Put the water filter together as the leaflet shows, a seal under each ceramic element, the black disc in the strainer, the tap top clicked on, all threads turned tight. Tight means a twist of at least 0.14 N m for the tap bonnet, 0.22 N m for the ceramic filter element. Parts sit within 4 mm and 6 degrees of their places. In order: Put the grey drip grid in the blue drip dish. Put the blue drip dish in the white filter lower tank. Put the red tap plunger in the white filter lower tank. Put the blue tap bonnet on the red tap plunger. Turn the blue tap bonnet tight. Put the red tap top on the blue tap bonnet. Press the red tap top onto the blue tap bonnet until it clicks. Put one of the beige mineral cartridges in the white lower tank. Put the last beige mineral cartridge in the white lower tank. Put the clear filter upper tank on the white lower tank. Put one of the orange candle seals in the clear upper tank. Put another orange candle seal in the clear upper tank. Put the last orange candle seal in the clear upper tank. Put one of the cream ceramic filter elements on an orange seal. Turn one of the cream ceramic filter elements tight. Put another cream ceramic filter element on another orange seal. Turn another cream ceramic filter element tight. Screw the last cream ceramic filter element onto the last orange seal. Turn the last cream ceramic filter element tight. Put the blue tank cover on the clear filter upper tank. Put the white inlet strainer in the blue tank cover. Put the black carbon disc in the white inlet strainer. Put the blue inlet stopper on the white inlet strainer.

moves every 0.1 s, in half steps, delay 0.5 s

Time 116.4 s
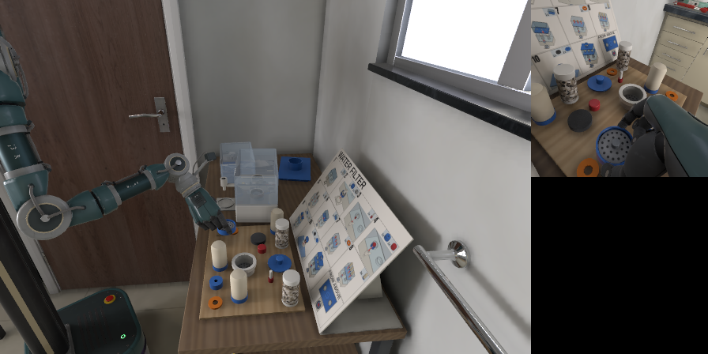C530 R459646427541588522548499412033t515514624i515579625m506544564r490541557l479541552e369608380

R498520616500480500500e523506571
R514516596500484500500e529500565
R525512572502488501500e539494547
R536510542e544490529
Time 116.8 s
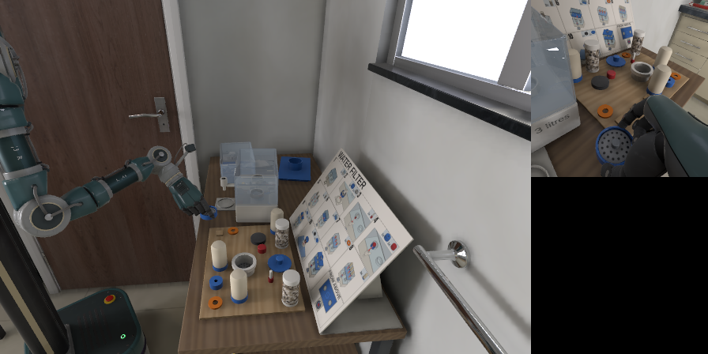C530 R447649451538589526558499419033t515514624i515579625m506545563r490543556l478542551e364611390

R544506519
R542504506500498500500
R530502503
R516500501
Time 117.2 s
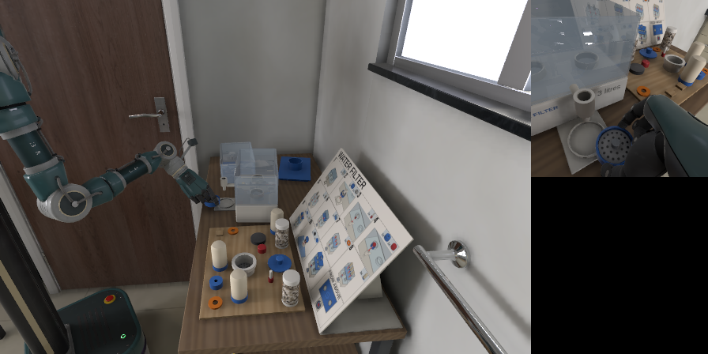C530 R450652469535589530566499425033t515514624i515579625m506545563r490543556l478542551e370611403

hold
hold
R496498499501500498500
hold
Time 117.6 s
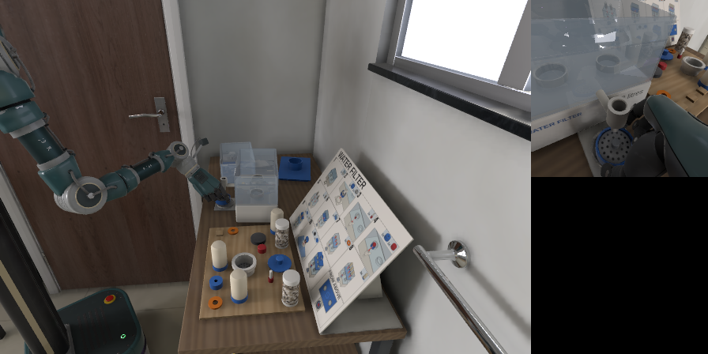C530 R459654471535589531567499426033t515514624i515579625m506545563r490543556l478542551e377610407

hold
Rt500515498i502485498
R498504501
R498508501498500499500
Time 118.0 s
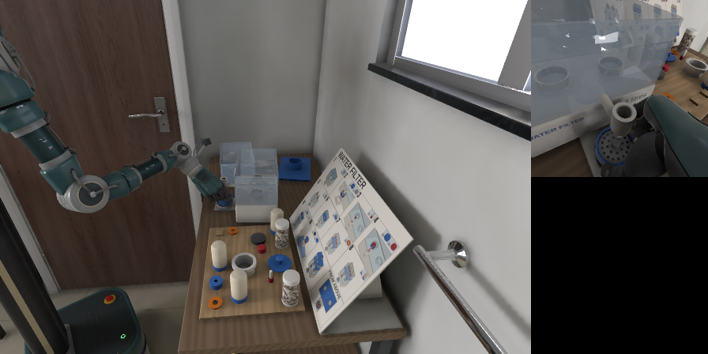C530 R459654471535588531567499426033t515514624i515579625m506545563r490543556l478542551e377609407

R498508501
R498508501
R498508501
R498508501
R498504499
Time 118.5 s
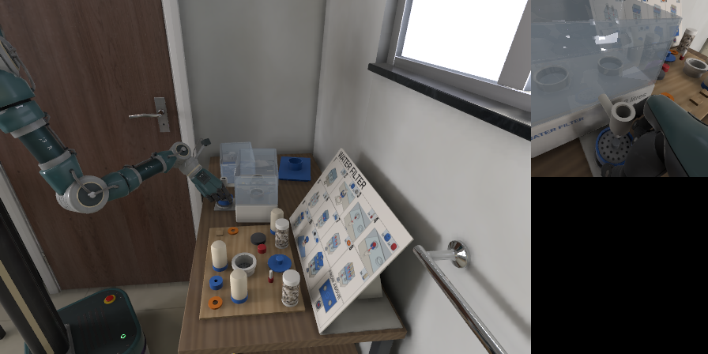C530 R459655471535588531567499426033t514514624i515579625m506545563r490543556l478542551e377610407

R498498499
hold
hold
hold
